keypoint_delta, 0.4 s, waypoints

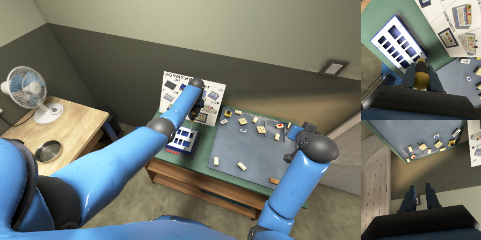R 459 535 351, 38 62 69, -87 0 49, 26. L 73 731 576, 0 100 0, 92 0 38, 30. Base. Camera 945, 0 80 60, 100 0 0

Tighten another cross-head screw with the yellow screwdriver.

R500500501 L499503501474501475526501521 B500500500
